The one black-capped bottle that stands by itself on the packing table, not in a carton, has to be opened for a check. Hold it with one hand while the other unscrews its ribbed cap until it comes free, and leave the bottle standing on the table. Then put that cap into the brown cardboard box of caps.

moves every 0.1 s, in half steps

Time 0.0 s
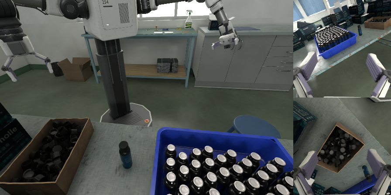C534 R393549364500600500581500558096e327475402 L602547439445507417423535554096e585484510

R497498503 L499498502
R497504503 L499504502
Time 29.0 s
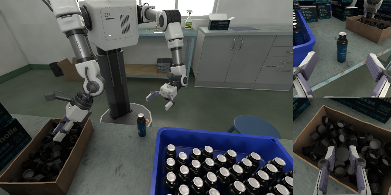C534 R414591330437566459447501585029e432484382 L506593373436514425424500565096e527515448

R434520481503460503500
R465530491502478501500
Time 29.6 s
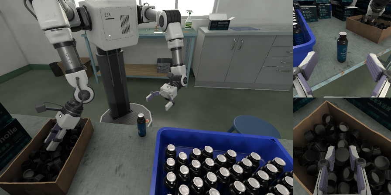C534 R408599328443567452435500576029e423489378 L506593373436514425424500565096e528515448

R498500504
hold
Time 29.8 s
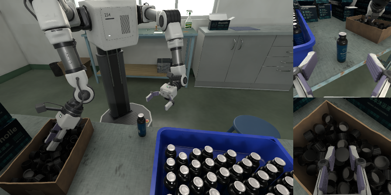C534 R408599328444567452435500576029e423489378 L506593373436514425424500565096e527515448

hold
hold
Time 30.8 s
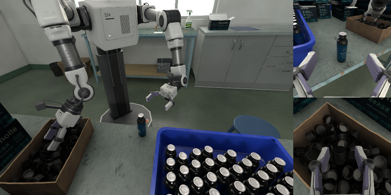C534 R408596329444567451435501576060e422487378 L506593373436514425424500565096e527515448

R513444515500500500540
R518430519500500500527
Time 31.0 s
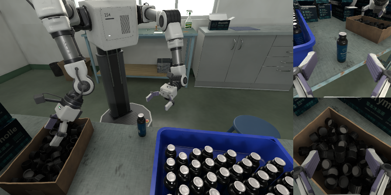C534 R410590330444567451435501576096e422482380 L506593373436514425424500565096e528515448

R521422521
R521424521
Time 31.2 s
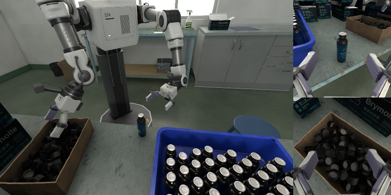C534 R412582332444567451435501576096e422474382 L506593373436514425424500565096e528515448

R518434519
R511456514
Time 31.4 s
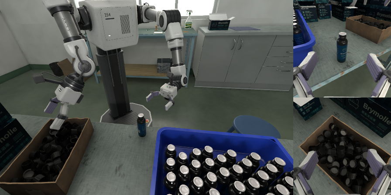C534 R414575334444567451435501576096e423468386 L506593373436514425424500565096e528515448

R506476507
R501490503
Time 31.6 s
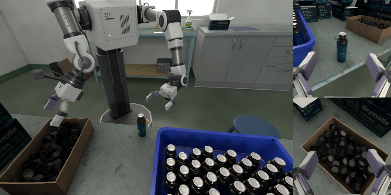C534 R415574334444567451435500576096e423466387 L506593373436514425424500565096e527515448

hold
hold
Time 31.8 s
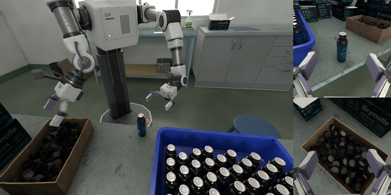C534 R414574334444567452435500576096e422466387 L506593373436514425424500565096e527515448

hold
hold
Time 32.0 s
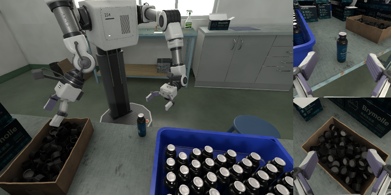C534 R414574334444567452435500576096e423466387 L506593373436514425424500565096e527515448

hold
R501498503
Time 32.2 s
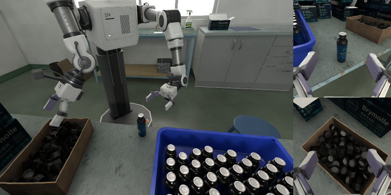C534 R414574334444567452435500576096e423466387 L506593373436514425424500565096e527515448

hold
hold
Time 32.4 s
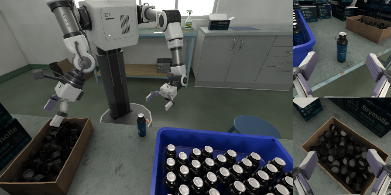C534 R415574334444567452435500576096e423466387 L506593373436514425424500565096e527515448

done
